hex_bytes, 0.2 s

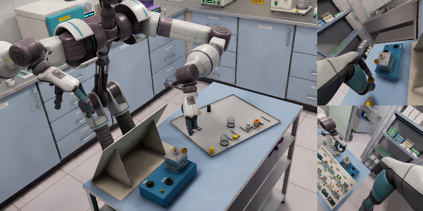R -363 611 1003, 0 100 1, 93 0 -37, 119, tips 21 -14 152, 30 130 154, 6 130 155. L 68 892 1203, 0 100 1, -14 -1 99, 8, tips 21 -39 153, 23 -79 155, 9 -56 78. Base. Camera 1075, -5 53 85, 100 8 0

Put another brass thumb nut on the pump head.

8008008008008008000008008008008008008008008008009DC68D7A4802800865FFF800800800800800800800800800800800800
